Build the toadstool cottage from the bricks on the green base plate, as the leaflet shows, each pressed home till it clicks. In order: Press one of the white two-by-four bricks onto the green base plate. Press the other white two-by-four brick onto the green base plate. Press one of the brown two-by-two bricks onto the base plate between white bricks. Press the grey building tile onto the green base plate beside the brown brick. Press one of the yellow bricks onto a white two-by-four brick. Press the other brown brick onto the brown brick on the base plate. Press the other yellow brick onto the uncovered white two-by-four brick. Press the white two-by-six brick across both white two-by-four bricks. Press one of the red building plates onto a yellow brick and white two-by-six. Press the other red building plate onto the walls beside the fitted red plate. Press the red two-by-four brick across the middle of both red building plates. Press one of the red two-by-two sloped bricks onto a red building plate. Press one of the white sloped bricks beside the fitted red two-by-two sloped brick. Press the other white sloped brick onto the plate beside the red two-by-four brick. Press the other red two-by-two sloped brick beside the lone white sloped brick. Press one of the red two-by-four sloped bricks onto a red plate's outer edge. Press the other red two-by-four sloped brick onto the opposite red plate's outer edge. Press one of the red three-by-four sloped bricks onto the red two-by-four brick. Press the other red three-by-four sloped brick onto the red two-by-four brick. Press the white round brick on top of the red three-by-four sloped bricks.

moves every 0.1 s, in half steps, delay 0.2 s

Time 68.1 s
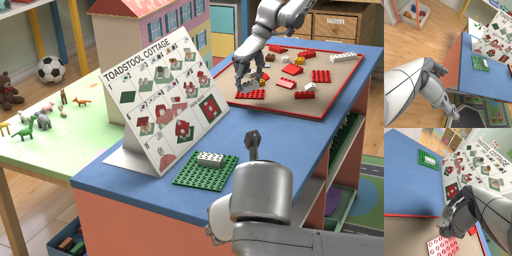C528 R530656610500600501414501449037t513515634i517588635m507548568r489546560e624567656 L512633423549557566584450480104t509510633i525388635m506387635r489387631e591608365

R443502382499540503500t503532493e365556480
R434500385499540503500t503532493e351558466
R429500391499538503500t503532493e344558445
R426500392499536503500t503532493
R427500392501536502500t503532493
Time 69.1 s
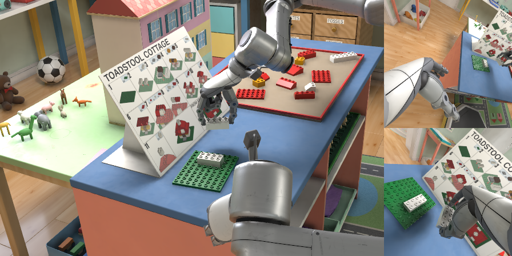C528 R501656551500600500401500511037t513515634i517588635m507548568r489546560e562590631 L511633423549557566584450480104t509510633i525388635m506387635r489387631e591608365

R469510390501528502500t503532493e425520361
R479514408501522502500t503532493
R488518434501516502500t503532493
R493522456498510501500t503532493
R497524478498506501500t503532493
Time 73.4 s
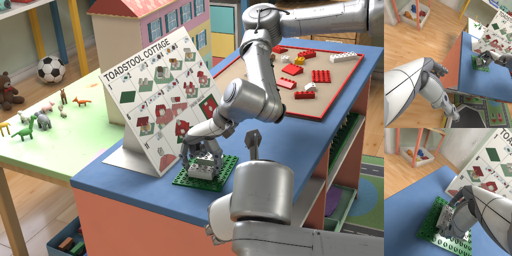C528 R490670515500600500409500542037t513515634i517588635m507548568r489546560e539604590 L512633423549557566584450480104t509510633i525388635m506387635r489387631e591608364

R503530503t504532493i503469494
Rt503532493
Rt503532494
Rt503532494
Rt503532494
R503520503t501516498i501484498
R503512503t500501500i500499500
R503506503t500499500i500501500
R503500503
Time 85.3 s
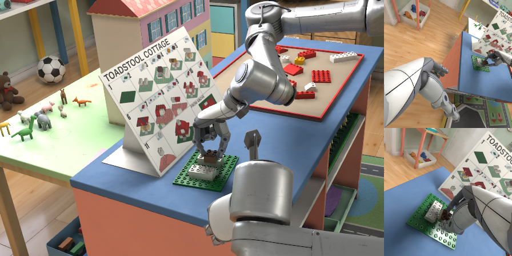C528 R497662521500600500407500537014t515531634i517572635m507549567r489547560e543605600 L512633423549557566584450480104t509510633i525388635m506387635r489387631e591608364

Rt510530489
Rt510530489
Rt510530489
Rt510530489
R503500503t510530489i504470488
Rt510530489
Rt509530489i504471489
Rt509530489
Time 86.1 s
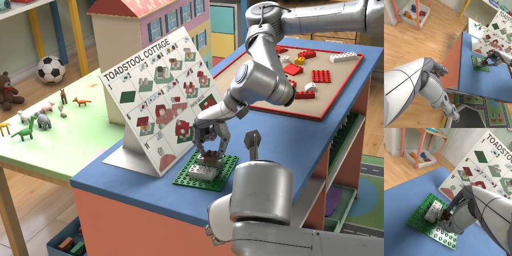C528 R497662521500600500407500537014t515531634i516572635m507549567r489547560e543605600 L512633423549557566584450480104t509510633i525388635m506387635r489387631e591608364

Rt509530489
Rt509530489
R503502501500498500500t509530489
R502508499498496501500t509530489
R502510499t509530489
R503510501t509530489
R503508501t509530489
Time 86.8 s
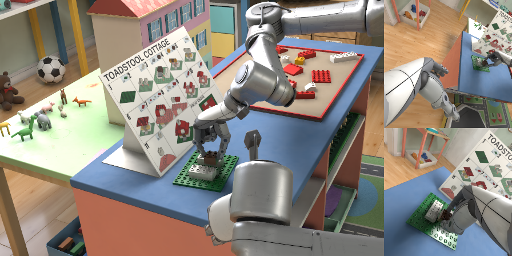C528 R497663521500600500406500535014t515531634i516572635m507549567r489547560e543605600 L512633423549557566584450480104t509510633i525388635m506387635r489387631e591608364

R503510501t509530489
R503508501t509530489
R503508503t508530489
R501508504t508530489e496498489
R501508502t508530489
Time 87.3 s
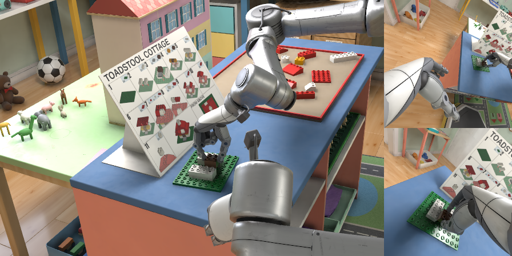C528 R497665521500600499406500535014t515531634i516572635m507549567r489547560e543607600 L512633423549557566584450480104t509510633i525388635m506387635r489387631e591608364

R501506502t508530489
R503506501t508530489
Rt508530489
R503502501t508530489
Rt508530489
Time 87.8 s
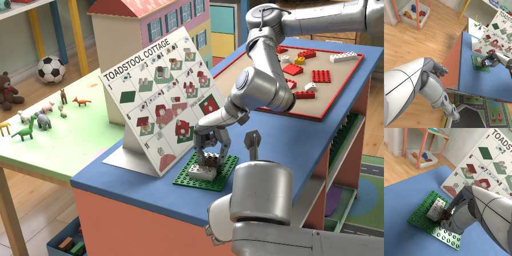C528 R497667521500600499406500535014t515531634i516572635m507549567r489547560e543607600 L512633423549557566584450480104t509510633i525388635m506387635r489387631e592608364

Rt508530489
Rt508530489
R503504501t508530489
R503508501t507530489
R501512504t507530489
R501510504t507530489
Rt507530489i505470488
R503506501t507530489
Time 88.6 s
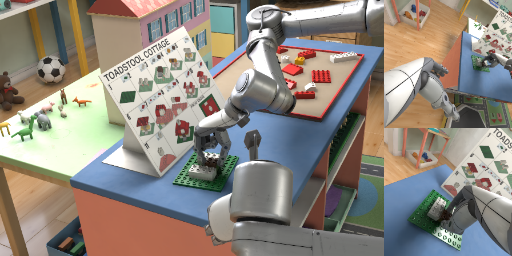C528 R497668521500600499406500535014t515531634i516572635m507549567r489547560e543608600 L512633423549557566584450480104t509510633i525388635m506387635r489387631e591608364

R503510501t507530489
R503512501t507530489
R503516501t507530489
R503522501t507529489
R503522503
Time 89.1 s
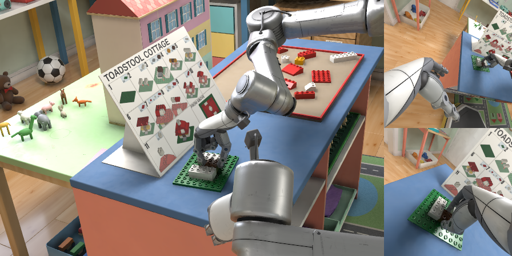C528 R497669521500600499406500535014t515531634i516572635m507549567r489547560e544609600 L512633423549557566584450480104t509510633i525388635m506387635r489387631e591608364

hold
hold
R503512501t503515496i502485496
R503506501t500501500i500500501
R503502501t500499500i500501500
R503500503
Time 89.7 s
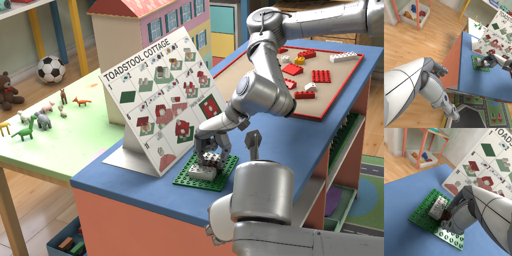C528 R497670521500600499406500535014t515530634i516572635m507549567r489547560e544609600 L512633423549557566584450480104t509510633i525388635m506387635r489387631e591608365

Ri500500499
R503498503t500499500
R501496502t499495500i500504500m500500501
R501492502t499492500i501507500m500499506r500498505
R501488502t499494500i500506500
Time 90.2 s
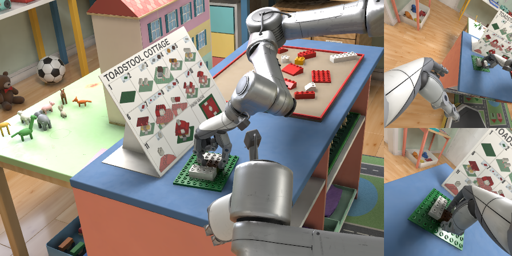C528 R497670521500600499406500535018t515528634i516575635m507549568r489547560e544609600 L512633423549557566584450480104t509510633i525388635m506387635r489387631e591608364

R503482501i500502500m500500506r500499506
R503472501t500500501i500499500m500500506r500499506
R503464501t500501500m500499506r500499505e492476490
R503466501t500501500r500499504e492476490
R503474503e494484489
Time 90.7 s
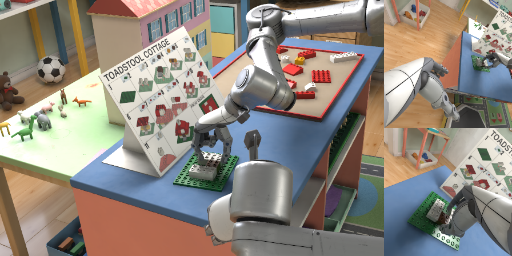C528 R497665521500600499406500535027t514521634i516580635m507548577r489544569e543607601 L512633423549557566584450480104t509510633i525388635m506387635r489387631e591608364

R501488504e494490489
R501496502e494494489
Re496506489
hold
hold
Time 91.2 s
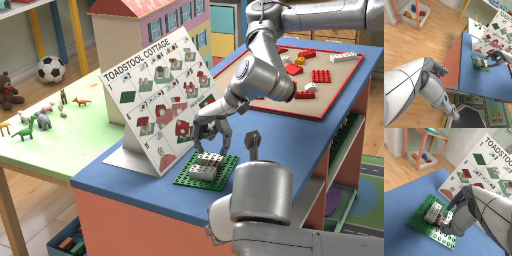C528 R497660521500600499406500535025t514522634i516580635m507547580r489544571e543603601 L512633423549557566584450480104t509510633i525388635m506387635r489387631e591608364

hold
Rt499496501i499505501
Rt498487502i500515502
Rt496478501i500524501
Rt496475499i501522499
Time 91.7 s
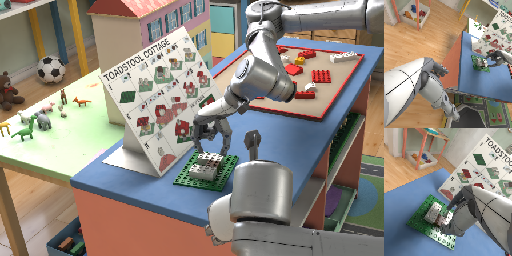C528 R497660521500600499406500535030t513519635i516583636m507547580r489544571e543603601 L512633423549557566584450480104t509510633i525388635m506387635r489387631e592607364

Rt497481497i500516497
Ri500508498
hold
hold
R506492517
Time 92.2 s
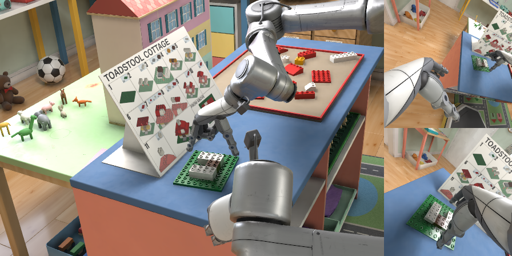C528 R497660521500600499406500535072t509491633i516611635m507547580r489544571e543603601 L512633423549557566584450480104t509510633i525388635m506387635r489387631e592607364

R510484537t500504501i500498501
R517484562500498500500t501507501i500495501
R524490585t501510501i500492501e534482571
R530494608500498500500t502510500i500490500e552480592
R535496623498498501500t502509500i500490500e568480602
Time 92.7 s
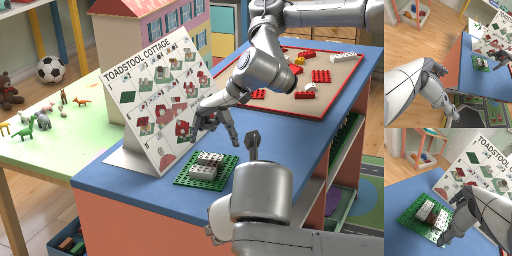C528 R499657530500600499406500534065t510496634i516606636m507547580r489544571e546601607 L512633423549557566584450480104t509510633i525388635m506387635r489387631e592607364

R542498629498496501500t502509498i500491497e581476603
R546502630t502509494i500491493e590472598
R549502627499496498500t502510491i500490490
R553502626499496498500t502509490i500491491
R557502624500496500500t502509494i500491495
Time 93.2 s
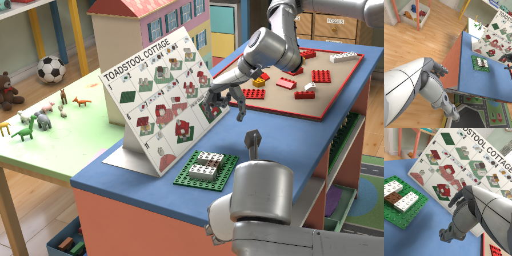C528 R509656561499600498405500532040t513512630i516589631m507547580r489544571e566595635 L512633423549557566584450480104t509510633i525388635m506387635r489387631e591608364

R561502623500496500500t501507497i500496498
R564502622t500500499i500497499
R566502621498496501500
R566502621t500499500i500498500
R566502619497496499500t500503500
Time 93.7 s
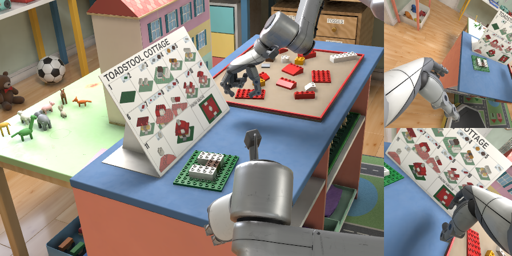C528 R524656593499600498404500528026t515521622i517579623m507547580r489544571e600583654 L512633423549557566584450480104t509510633i525388635m506387635r489387631e591608365

R564502620499496498500
R560502621500496500500t500503500
R557504626498496501500i500497499r500500499
R554504628498496501500i500501500r500499500e565454480
R548504629498496501500i500501500r500499500
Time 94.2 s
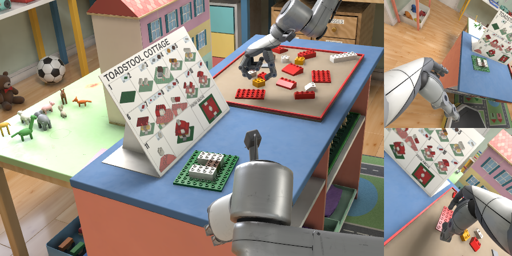C528 R540656624499600497403500524023t515523622i517577623m507547580r489544571e632561655 L512633423549557566584450480104t509510633i525388635m506387635r489387631e591608365

R542504629498496501500r500500501
R536504631
R530504631498498501500
R524506633498496501500
R520510633
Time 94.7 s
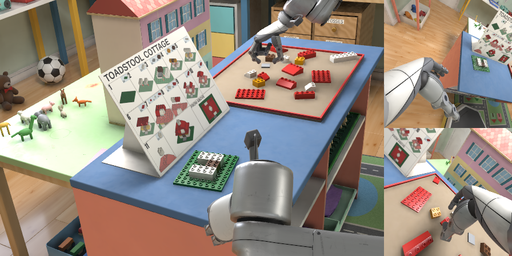C528 R550656657499600496402500521023t515523622i517578623m507547580r489543572e645552650 L512633423549557566584450480104t509510633i525388635m506387635r489387631e591608365

R514512618500498500500
R512516599
R510520573
R507524551
R503524527
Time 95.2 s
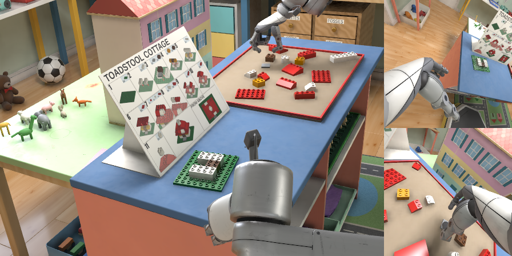C528 R554658687499600494402500519023t515523622i517578623m507547580r489543572e638554651 L512633423549557566584450480104t509510633i525388635m506387635r489387631e591608365

R502520512
R503514501
R503510501
R503506501500498500500
hold
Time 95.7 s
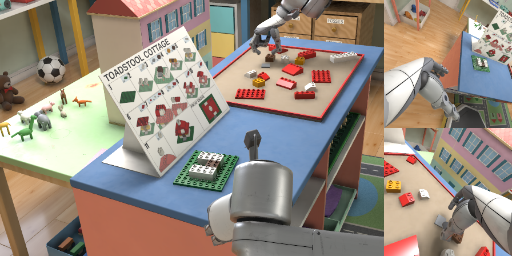C528 R554662692499600495402500519023t515523622i517578623m507547580r489543572e635558653 L512633423549557566584450480104t509510633i525388635m506387635r489387631e591608365

R503504501500500500500
hold
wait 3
R503506501
hold
R504506501
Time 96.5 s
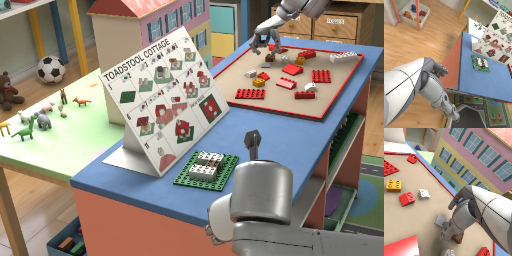C528 R554662692499600495402500518023t515523622i517578623m507547580r489543572e635558654 L512633423549557566584450480104t509510633i525388635m506387635r489387631e591608365

hold
R503504501
hold
R503520501
R503546501
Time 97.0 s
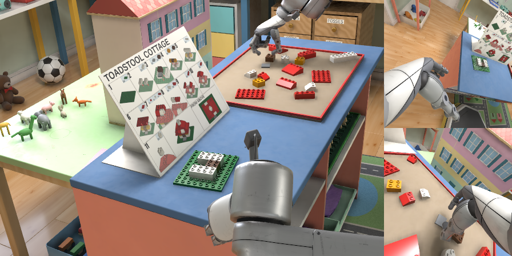C528 R554663692499600495402500518023t515523622i517578623m507547580r489543572e635558654 L512633423549557566584450480104t509510633i525388635m506387635r489387631e591608365

R500558500
R501548502
R503532501
R504522501
R502518499
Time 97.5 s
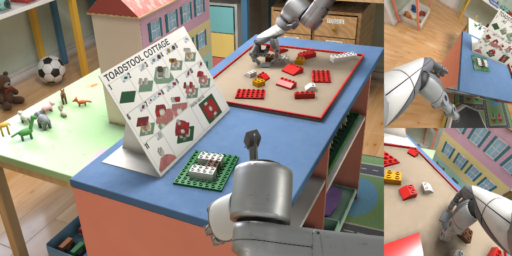C528 R554672692499600495402500518023t515523622i517578623m507547580r489543572e633563656 L512633423549557566584450480104t509510633i525388635m506387635r489387631e591608365

R503514501
R503510501
hold
Ri500500501
hold
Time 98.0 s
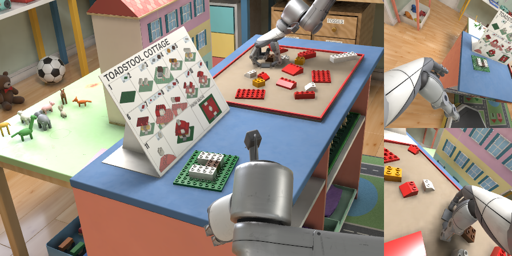C528 R554674692499600495402500518023t515524622i517578623m507547580r489543572e632565656 L512633423549557566584450480104t509510633i525388635m506387635r489387631e591608365

hold
R503504501
R503498501t500502500i500499501
R503496501t501505500i501496500
Ri501495500
R503502501t501505500i501495500
Rt501505500i500495500
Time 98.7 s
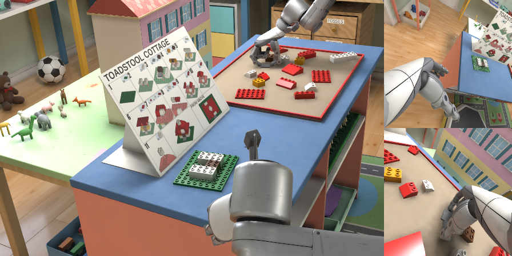C528 R554673692499600495402500518018t516527622i518575624m507547580r489543572e632564656 L512633423549557566584450480104t509510633i525388635m506387635r489387631e591608365

R501506502t501505500i500495500
R503506501t500500499i499500500
Rt500504499i500497499r500500499
Rt500505499i501495498m500500497r500500497
Rt500505499
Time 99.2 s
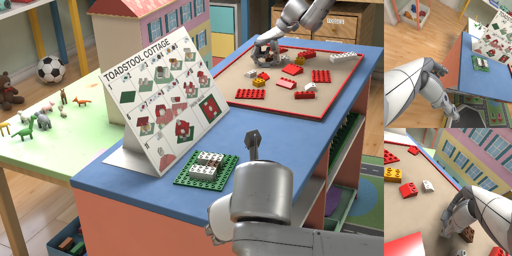C528 R554673692499600495402500518013t516530622i518571624m507547580r489543572e632564656 L512633423549557566584450480104t509510633i525388635m506387635r489387631e591608365

Rt500506499m500500496r500500497
Rt500506498i501494497m500500497r500500497
Rt500508498i501492497m500500497r500500497
Rt500509498m500500497r500500497e491494497
Rt500509498i501491497m500500497r500500497
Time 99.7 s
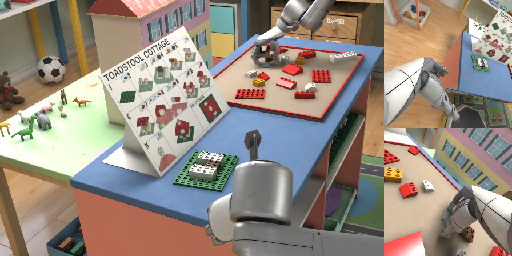C528 R555673692499600495402500518013t516530622i518571623m507547575r489543567e632564656 L512633423549557566584450480104t509510633i525388635m506387635r489387631e591608365

Rt501510497i502490496m500500497r500501497
R501502502t501510497i502489496m500500497r500501497e493494498
R501492502t501510497m500501497
R502482499t500510497r500501498
R501468497t500510497m500501498
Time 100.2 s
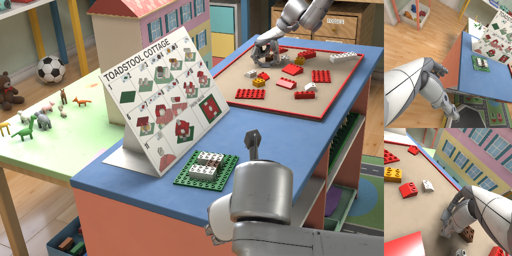C528 R555673692499600495402500518013t516530622i518571624m507547570r489544562e631563655 L512633423549557566584450480104t509510633i525388635m506387635r489387631e591608365

R500462487t500510497r500501499
R491458461500496500500t500510497r500502499
R484462427500490500500t500510497
R475472394498482501500t500510497
R472486374498476501500t500510497
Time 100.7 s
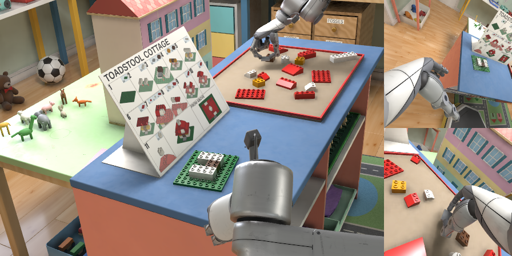C528 R553664686499600495401500517013t516530622i518571624m507548567r489546560e632556653 L512633423549557566584450480104t509510633i525388635m506387635r489387631e591608365

R470496369498472501500t500510497
R470500367496470501500t500510497
R470504367496470501500t500510497
R470506367498468501500t500510497
R470504367497468499500t500510497
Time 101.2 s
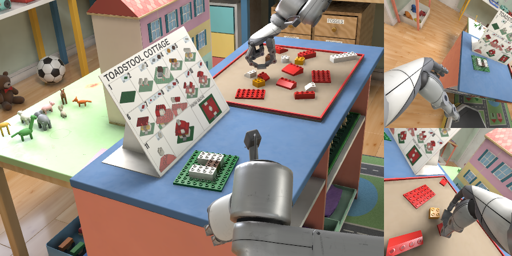C528 R545660653500600494400500494013t516530622i518571624m507548567r489547560e635552651 L512633423549557566584450480104t509510633i525388635m506387635r489387631e591608365

R471504370497468499500t500510497
R472506379496468501500t500510497
R470504388496470501500t500510497e460542513
R472504391496472501500t500511497
R475502384497468499500t500511497e500690561
